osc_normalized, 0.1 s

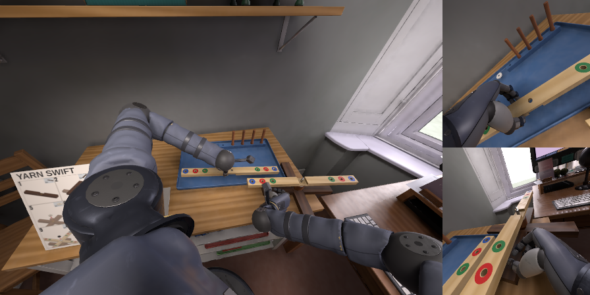R 522 147 34, 55 58 -60, 74 -68 1, 1, tips 19 34 124, 17 56 124, 6 44 73, -10 41 65, -21 39 58. L 421 365 62, 0 0 -100, -63 -78 0, 30, tips 15 -25 125, 24 -70 125, 6 -70 125, -10 -42 56, -22 -42 51. Base. Head 46 44. Camera 105 58 638, 50 52 -69, 72 -69 0

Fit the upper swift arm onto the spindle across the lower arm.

[0.000, 0.000, 0.000, 0.000, 0.000, 0.000, 0.88, 0.000, 0.000, 0.000, 0.000, 0.000, 0.000, 0.000, 0.000, 0.000, 0.000, 0.000, 0.000, 0.000, 0.000, 0.000, 0.001, -0.003, 0.041, 0.002, 0.000, -0.007, 0.69, 0.000, 0.000, 0.000, 0.000, 0.000, 0.000, 0.000, 0.000, 0.000, 0.000, 0.000, 0.000, 0.000, 0.000, 0.000, 0.000, 0.000, 0.000, 0.000, 0.000]
